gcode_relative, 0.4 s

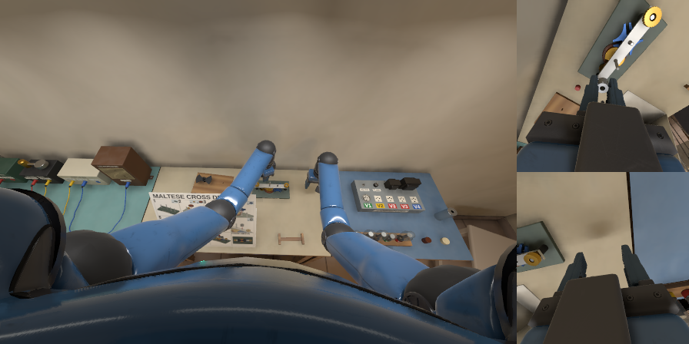R 547 -232 90, 0 0 -100, 1 -100 0, 60. L 557 17 124, 0 0 -100, -89 -46 0, 18. Base. Camera 98 6 941, 51 5 -86, 9 -100 0

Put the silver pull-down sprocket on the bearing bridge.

T2 G91 G1 X-6.1 Y-63.7 Z-22.6 A0.1 B0.1 C5.0 S0.0
